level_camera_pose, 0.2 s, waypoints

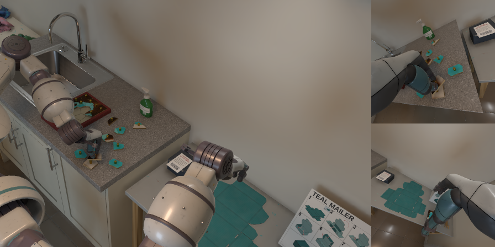R 208 931 758, 0 100 0, 71 0 70, 119, tips 21 -14 152, 30 130 154, 6 130 155. L -295 1293 1200, 0 100 0, -31 0 -95, 0, tips 21 -44 153, 24 -71 155, 8 -54 86. Base. Camera 2286, 6 66 74, 100 -10 0
R552733440500600500571500570119t500500500i500500500m500500500 L426823550500600500469500405000t500500500i500500500m500500500 B500500500

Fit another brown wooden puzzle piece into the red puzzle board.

R552733439500600500572500570119 L414823567501600499427500431000t501494498i501506498
